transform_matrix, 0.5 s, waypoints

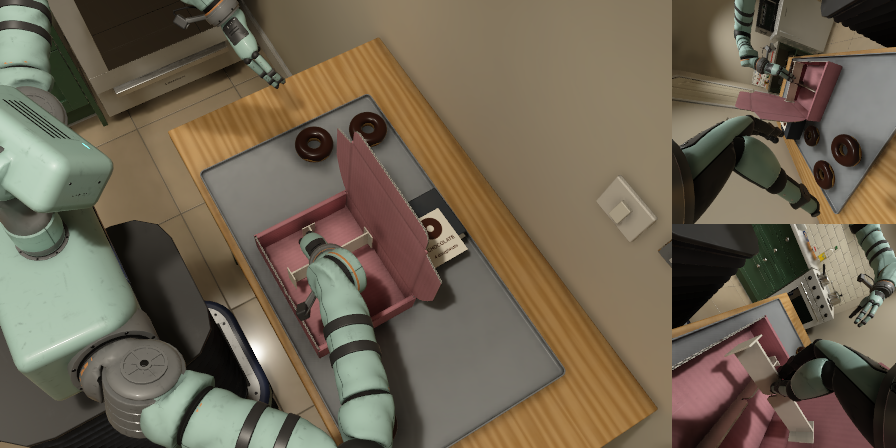R 402 -118 118, 25 0 -97, -3 100 -1, 0, tips 13 35 105, 18 44 106, 3 45 105. L 483 237 226, 48 -13 -87, 6 99 -11, 81, tips 13 10 103, 18 -89 104, 3 -89 105. Base. Camera 201 -485 1192, 22 35 -91, 87 -50 1
right matrix: -0.967 -0.027 0.252 0.402 -0.027 1.000 0.002 -0.118 -0.252 -0.005 -0.968 0.118; gripper: 0.000; thumb: 0.013 0.035 0.105; index: 0.018 0.044 0.106; middle: 0.003 0.045 0.105
left matrix: -0.875 0.063 0.480 0.483 0.003 0.992 -0.126 0.237 -0.485 -0.109 -0.868 0.226; gripper: 0.081; thumb: 0.013 0.010 0.103; index: 0.018 -0.089 0.104; middle: 0.003 -0.089 0.105
base: 0.000 0.000 0.000

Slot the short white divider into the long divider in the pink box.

right matrix: -0.964 -0.070 0.258 0.406 -0.070 0.997 0.009 -0.122 -0.258 -0.010 -0.966 0.110; thumb: 0.018 0.067 0.087; index: 0.016 0.022 0.093; middle: 0.004 0.035 0.100
left matrix: -0.876 0.061 0.478 0.483 -0.006 0.991 -0.137 0.237 -0.482 -0.122 -0.868 0.226
